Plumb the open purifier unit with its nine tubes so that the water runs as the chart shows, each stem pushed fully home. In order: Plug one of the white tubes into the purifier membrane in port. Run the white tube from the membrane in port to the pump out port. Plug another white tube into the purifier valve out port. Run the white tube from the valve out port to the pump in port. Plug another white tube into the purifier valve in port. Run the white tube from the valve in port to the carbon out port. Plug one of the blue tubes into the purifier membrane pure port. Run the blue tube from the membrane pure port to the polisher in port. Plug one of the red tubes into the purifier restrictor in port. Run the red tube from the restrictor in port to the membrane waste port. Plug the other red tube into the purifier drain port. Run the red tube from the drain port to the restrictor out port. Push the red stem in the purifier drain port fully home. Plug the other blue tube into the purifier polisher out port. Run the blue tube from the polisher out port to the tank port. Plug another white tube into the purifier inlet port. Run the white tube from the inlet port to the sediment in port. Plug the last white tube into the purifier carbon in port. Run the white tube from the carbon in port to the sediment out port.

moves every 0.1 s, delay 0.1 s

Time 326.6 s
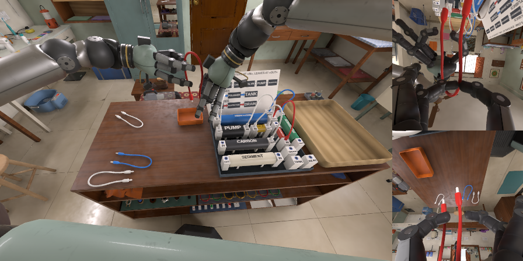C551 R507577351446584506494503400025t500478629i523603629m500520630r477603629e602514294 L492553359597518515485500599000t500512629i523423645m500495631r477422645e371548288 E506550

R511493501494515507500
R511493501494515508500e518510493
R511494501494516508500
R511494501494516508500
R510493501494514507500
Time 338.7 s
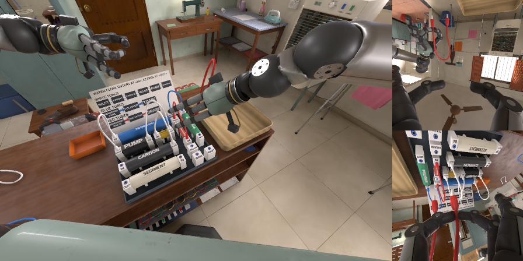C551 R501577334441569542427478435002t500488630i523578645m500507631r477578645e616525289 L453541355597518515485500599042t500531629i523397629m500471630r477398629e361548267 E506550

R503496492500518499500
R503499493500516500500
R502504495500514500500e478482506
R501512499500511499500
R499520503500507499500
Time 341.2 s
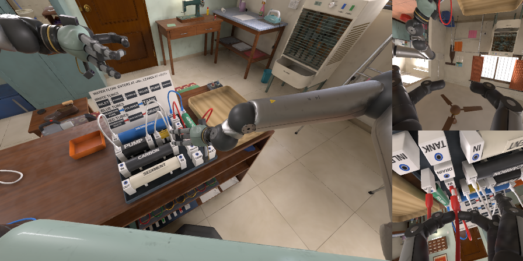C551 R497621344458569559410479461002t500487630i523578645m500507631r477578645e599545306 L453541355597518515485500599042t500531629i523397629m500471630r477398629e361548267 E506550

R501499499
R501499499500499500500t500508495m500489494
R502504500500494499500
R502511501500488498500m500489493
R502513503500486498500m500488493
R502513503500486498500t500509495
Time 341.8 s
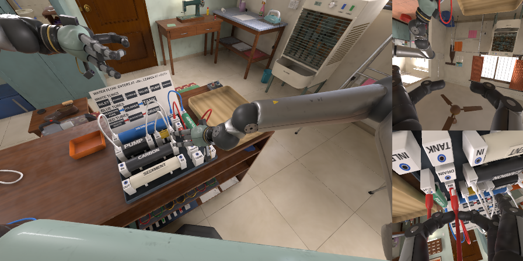C551 R497625345452570553416482448002t500487630i523578645m500507631r477578645e603548304 L453541355597518515485500599042t500531629i523397629m500471630r477398629e361548267 E506550

R501512502500489498500m500487493
R500511501500492499500
R500508500t500508495m500489493
Rt500506496m500491495
R501499499
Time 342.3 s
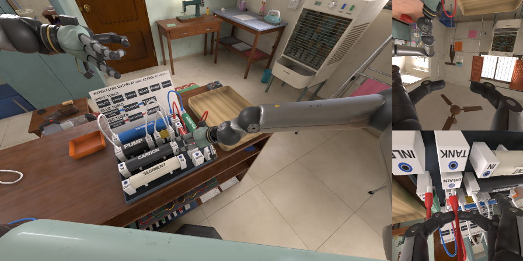C551 R497630346447571546423483438002t500487630i523578645m500507631r477578645e606552303 L453541355597518515485500599042t500531629i523397629m500471630r477398629e361548267 E506550

hold
Rt500507496
Rm500490495
hold
Rm500490494
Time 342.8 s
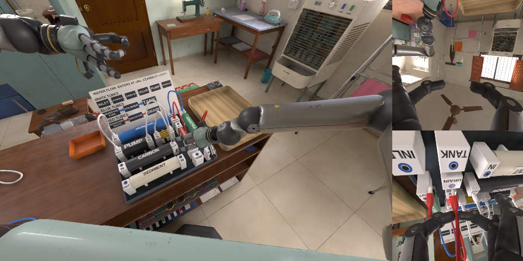C551 R497630346447571546423483439002t500487630i523578645m500507631r477578645e606552303 L453541355597518515485500599042t500531629i523397629m500471630r477398629e361548267 E506550

hold
Rm500489494
hold
Rt500508495
R501500499
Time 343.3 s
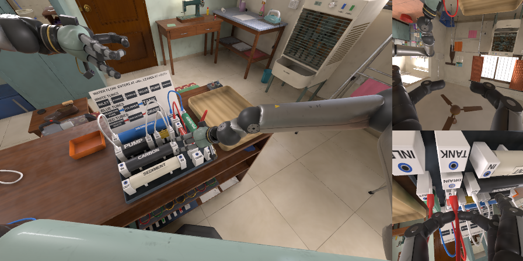C551 R497630346447571546423483439002t500487630i523578645m500507631r477578645e606552303 L453541355597518515485500599042t500531629i523397629m500471630r477398629e361548267 E506550

R500502499
R500504499500500499500
R500505500t500507496m500491495
R499505501
R499504501e496500503
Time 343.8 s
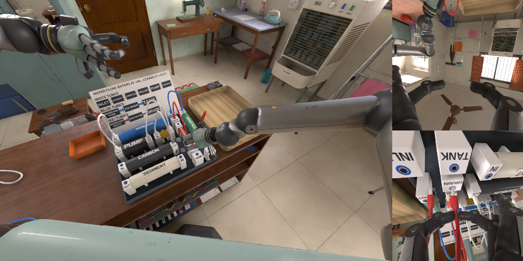C551 R496633346448572546423484439002t500487630i523578645m500507631r477578645e604553304 L453541355597518515485500599042t500531629i523397629m500471630r477398629e361548267 E506550

R499503500501500500500
R500502499502500500500
R500503497504500500500
R501503496506500501500
R502504495506500501500
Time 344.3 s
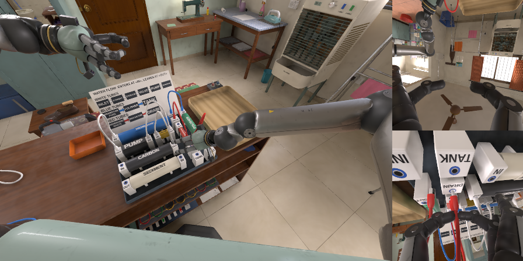C551 R495634346448569550423487438002t500487630i523578645m500507631r477578645e604555304 L453541355597518515485500599042t500531629i523397629m500471630r477398629e361548267 E506550

R503506495505500501500m500490495
R503508496503500501500t500508495m500488493
Rt500509495m500487493
Rt500510494m500485491
Rt500511494m500484491
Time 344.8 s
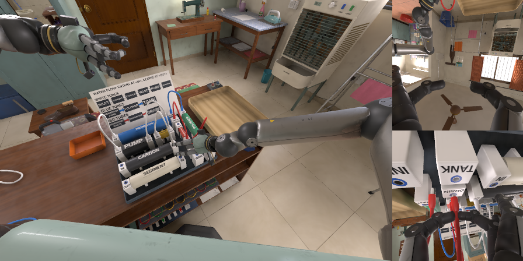C551 R496636345447566554423489437002t500488630i523578645m500507631r477578645e606558303 L453541355597518515485500599042t500531629i523397629m500471630r477398629e361548267 E506550

Rt500511493m500483490
hold
hold
hold
R502504497
R503506496
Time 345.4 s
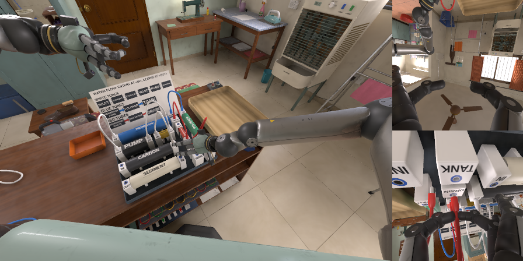C551 R496636345447565554423489437002t500488629i523578645m500507630r477578645e606559303 L453541355597518515485500599042t500531629i523397629m500471630r477398629e361548267 E506550

R504508496
R504511495
R504514494
R504516494
R504517494
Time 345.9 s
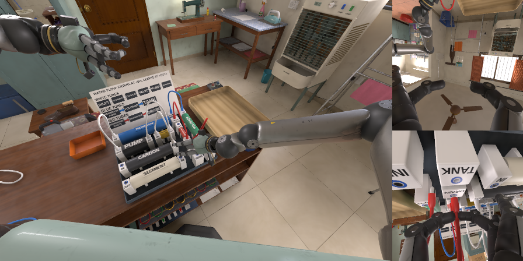C551 R496637346447564555423489437002t500488629i523578645m500507630r477578645e607560302 L453541355597518515485500599042t500531629i523397629m500471630r477398629e361548268 E506550

R504518494t500511494
R504519494m500483491
R503520494
R503520494
R502520494
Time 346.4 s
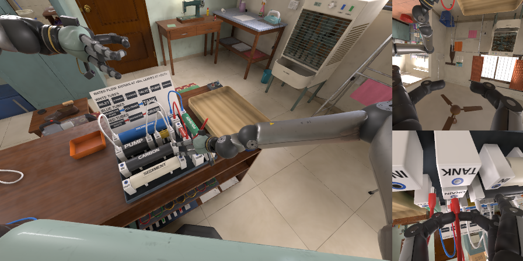C551 R496638347447564555423489438002t500488627i523578645m500508629r477578645e606561303 L453541355597518515485500599042t500531629i523397629m500471630r477398629e361548268 E506550

R503520494
R503518494
R504513494
R503507494e498499501
R503507495t500510496
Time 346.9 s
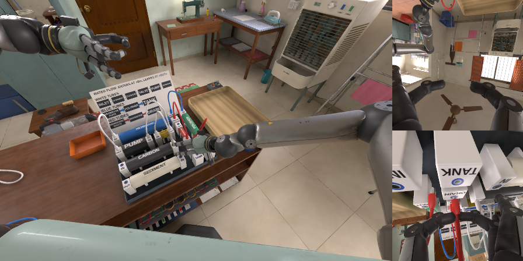C551 R496637347447565554423489437002t500488627i523578645m500508629r477578645e606560303 L453541356597518515485500599042t500531629i523397629m500471630r477398629e361548268 E506550

R503507495
hold
hold
R502501496
R502494496
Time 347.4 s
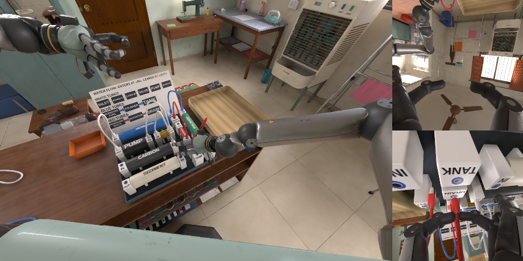C551 R496637346447566554423489437002t500488628i523578645m500508630r477578645e606559303 L453541355597518515485500599042t500531629i523397629m500471630r477398629e361548267 E506550

R502495496
hold
Rm500483489
hold
hold
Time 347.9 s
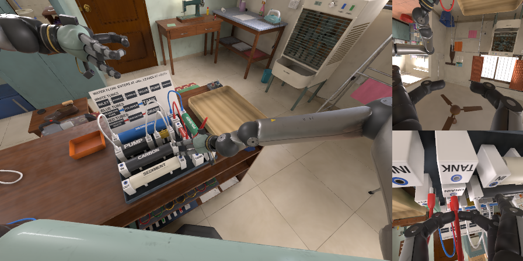C551 R496635345447566554423489437002t500488629i523578645m500508631r477578645e606558302 L453541355597518515485500599042t500531629i523397629m500471630r477398629e361548267 E506550

R502503498
R502506498
hold
hold
hold
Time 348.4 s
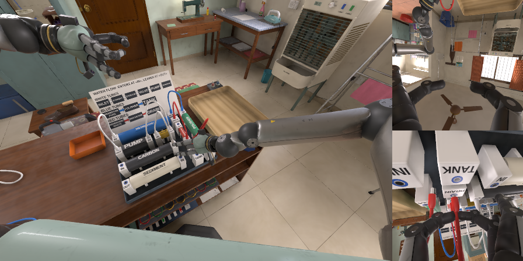C551 R496636346447565554423489437002t500488629i523578645m500508631r477578645e606559302 L453541355597518515485500599042t500531629i523397629m500471630r477398629e361548267 E506550

R502509496
R502514495
R502519494
R503522494
R504522492
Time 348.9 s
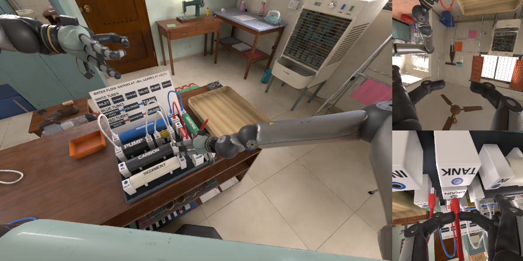C551 R496638347447564555423489438002t500488628i523578645m500508630r477578645e606561303 L453541355597518515485500599042t500531629i523397629m500471630r477398629e361548268 E506550

R506520491
hold
R507520493
hold
R507520494
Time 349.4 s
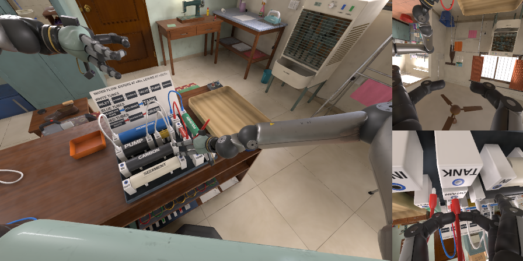C551 R496638347447564555423489438002t500488628i523578645m500508629r477578645e607561302 L453541355597518515485500599042t500531629i523397629m500471630r477398629e361548268 E506550

R506520495
R505519495e497506501
R504519494
R503519494
R503519494
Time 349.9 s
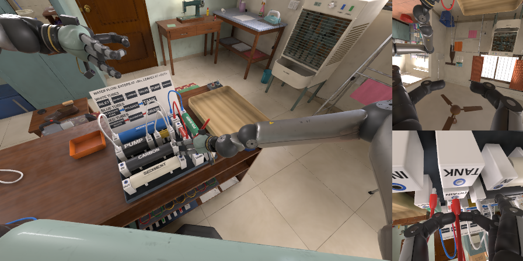C551 R496638347447564555423489438002t500489627i523578645m500508629r477578645e606560303 L453541356597518515485500599042t500531629i523397629m500471630r477398629e361548268 E506550

R502519493
R501518492
R501518491
R502517490m500483492
R502516490
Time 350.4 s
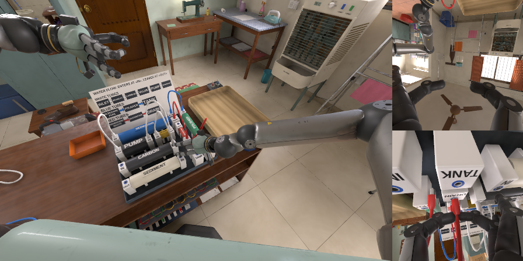C551 R495639346447565555423489438002t500488628i523578645m500508629r477578645e605561303 L453541355597518515485500599042t500531629i523397629m500471630r477398629e361548267 E506550

R502513490
R503513489
R503513489
R504513489
R505513489
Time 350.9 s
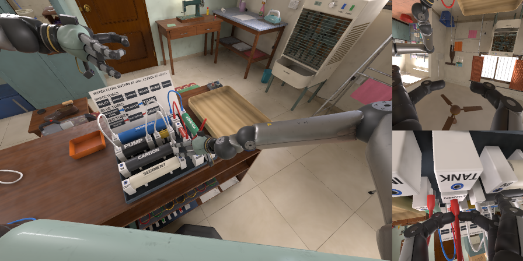C551 R495639346447565555423489438002t500488629i523578645m500507629r477578645e606561303 L453541355597518515485500599042t500531629i523397629m500471630r477398629e361548267 E506550

R506513489
R507513490
R507513491
R506514492
R505513493
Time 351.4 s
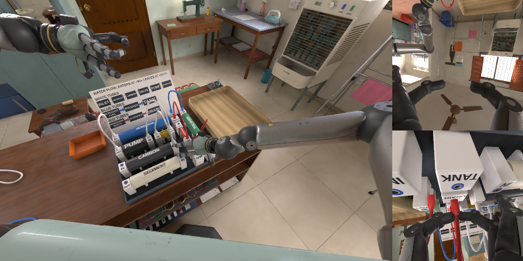C551 R496639346447565555423489437002t500488629i523578645m500508629r477578645e607561302 L453541355597518515485500599042t500531629i523397629m500471630r477398629e362548267 E506550

R504507494
R503502495
R503502495m500483491
hold
hold
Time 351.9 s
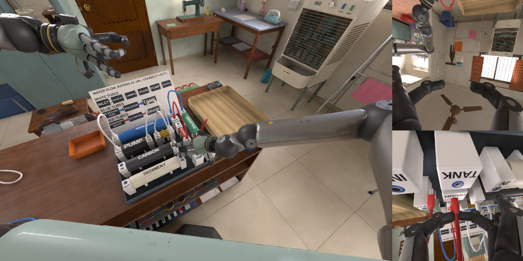C551 R496638346447565554423489437002t500488629i523578645m500507630r477578645e606560302 L453541355597518515485500599042t500531629i523397629m500471630r477398629e361548267 E506550

R502504496
R502503496
R503499496
R503496496
R502496497
hold
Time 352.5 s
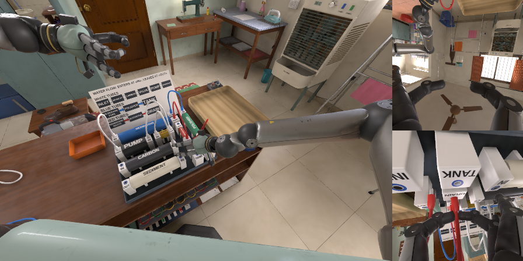C551 R496637345447566553423489437002t500487630i523578645m500507631r477578645e606559302 L453541355597518515485500599042t500531629i523397629m500471630r477398629e361548267 E506550

hold
hold
Rt500510494i500502499m500486491r500502499
Rt500502496i500512494m500496495r500512494
Rt500494499i500514492m500508499r500514492
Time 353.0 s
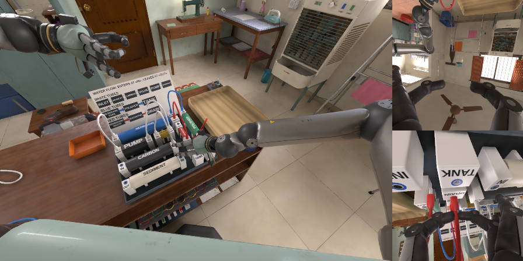C551 R496637345447566553423489437002t500487630i523581644m500507631r477580644e606559302 L453541355597518515485500599042t500531629i523397629m500471630r477398629e361548267 E506550

Rt500491500i500517489m500513500r500517489
Rt500491499i500513491m500514500r500513491
Rt500494500i500511492m500508501r500511491
Ri500507494m500503500r500508494
Rt500499500
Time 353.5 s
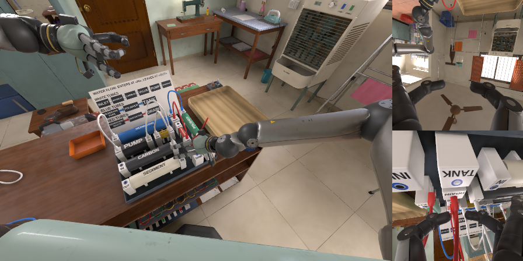C551 R496637345447566553423489437024t500478629i523601631m500520631r477602630e606559302 L453541355597518515485500599042t500531629i523397629m500471630r477398629e361548267 E506550

R504498496i500502498
R510496489e508495495
R515494484500498500500
R517492483500495500500
R518492486500493500500t500501500
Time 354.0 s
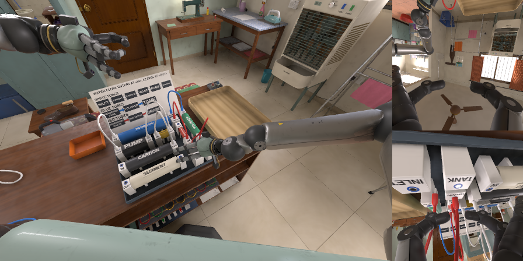C551 R502634339445566551426489434025t500478629i523603629m500520631r477603629e613557298 L453541355597518515485500599042t500531629i523397629m500471630r477398629e361548267 E506550

R519492491499491498500
R518493497498488496500
R518494504498487495500
R518494510498486494500e506480494
R518494513497486493500e500480499
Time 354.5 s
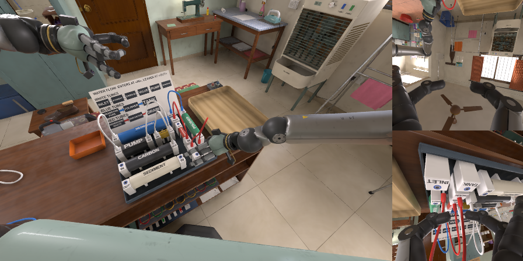C551 R512631340440572535443493418024t500479629i523603629m500520631r477603629e620549292 L453541355597518515485500599042t500531629i523397629m500471630r477398629e361548267 E506550

R518494515497486493500e496481502
R517494515497486493500
R514495511498489495500
R507498504499495497500
R502499500499499499500
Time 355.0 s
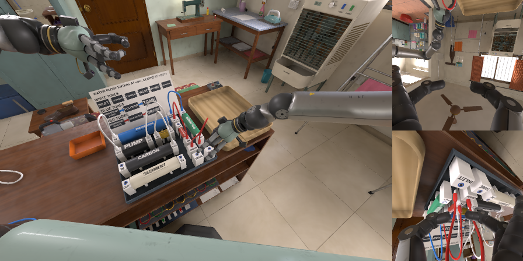C551 R518629345442579522458494410024t500479629i523603629m500520631r477603629e618542292 L453541355597518515485500599042t500531629i523397629m500471630r477398629e361548267 E506550

hold
hold
R497505503499493501500
R493511507498486502500
R492514509497484503500
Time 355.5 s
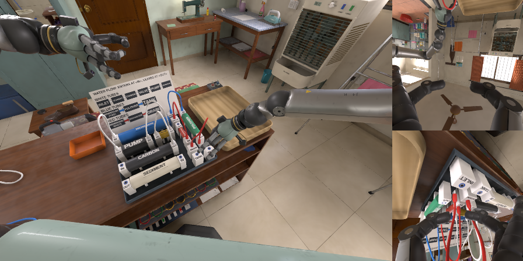C551 R516632348438578511470490405024t500479629i523603629m500520631r477603629e615543296 L453541355597518515485500599042t500531629i523397629m500471630r477398629e361548267 E506550

R492514509497484503500
R491512508497484503500
R490510507497486503500
R489508505498490502500
R487507503499493501500
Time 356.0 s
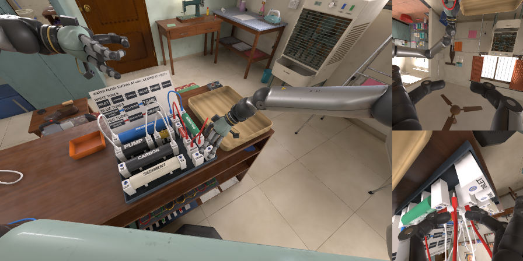C551 R511638351435575492494485401024t500479629i523603629m500520631r477603629e604548304 L453541355597518515485500599042t500531629i523397629m500471630r477398629e361548267 E506550

R485505501500496500500
R485503500
R491501499
hold
R501499499500500501500
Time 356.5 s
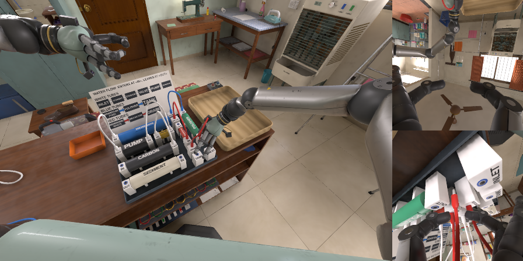C551 R505640352435575490498484401024t500479629i523603629m500520631r477603629e598550307 L453541355597518515485500599042t500531629i523397629m500471630r477398629e361548267 E506550

hold
hold
Rt500501500m500498500
R501499499t500505500m500495500
R502499499
Rm500495500
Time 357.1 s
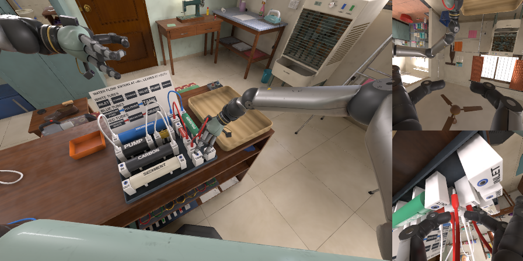C551 R505640352434575489498484401016t500482629i523603629m500516631r477603629e598550307 L453541355597518515485500599042t500531629i523397629m500471630r477398629e361548267 E506550

Rt500503500m500495500
Rt500503500m500495500
Rt500503500m500495500
Rt500504500m500495500
Rt500504500m500495500
